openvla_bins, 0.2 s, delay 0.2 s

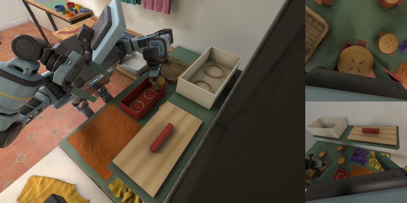R -179 -55 515, 80 47 37, -16 77 -62, 110. L 41 -123 981, 24 66 71, -23 75 -62, 89. Base. Camera 817, 1 -63 -78

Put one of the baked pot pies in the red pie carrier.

128 128 128 128 128 128 255 120 135 140 129 125 126 201 128 128 128
